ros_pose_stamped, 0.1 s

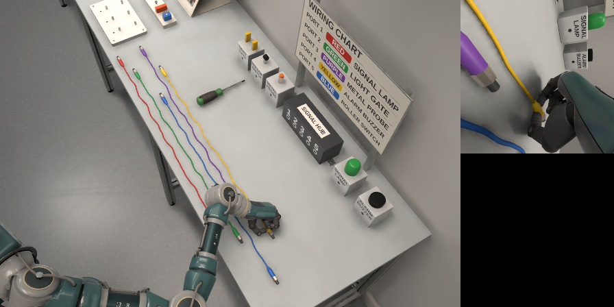R 609 -425 0, -20 -56 -80, 94 -35 1, 2, tips 17 35 106, 18 60 107, 6 43 68, -10 40 61, -21 39 55. Base. Camera 146 -659 1300, 40 33 -86, 64 -77 0
pose: {position: {x: 0.6092, y: -0.4251, z: 0.0002}, orientation: {x: 0.781, y: 0.541, z: -0.255, w: 0.180}}
gripper: {position: 0.0016}
thumb: {thumb_x: 0.0171, thumb_y: 0.0348, thumb_z: 0.1056}
index: {index_x: 0.0185, index_y: 0.0596, index_z: 0.1071}
middle: {middle_x: 0.0061, middle_y: 0.0432, middle_z: 0.0680}
ring: {ring_x: -0.0098, ring_y: 0.0398, ring_z: 0.0606}
little: {little_x: -0.0208, little_y: 0.0395, little_z: 0.0548}
base: {forward: 0.0000, left: 0.0000, turn_left: 0.000}

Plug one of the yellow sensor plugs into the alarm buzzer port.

pose: {position: {x: 0.6080, y: -0.4252, z: -0.0024}, orientation: {x: 0.780, y: 0.541, z: -0.257, w: 0.178}}
gripper: {position: 0.0000}
thumb: {thumb_x: 0.0190, thumb_y: 0.0491, thumb_z: 0.0978}
index: {index_x: 0.0213, index_y: 0.0452, index_z: 0.0991}
middle: {middle_x: 0.0061, middle_y: 0.0432, middle_z: 0.0658}
ring: {ring_x: -0.0099, ring_y: 0.0398, ring_z: 0.0583}
little: {little_x: -0.0207, little_y: 0.0394, little_z: 0.0534}
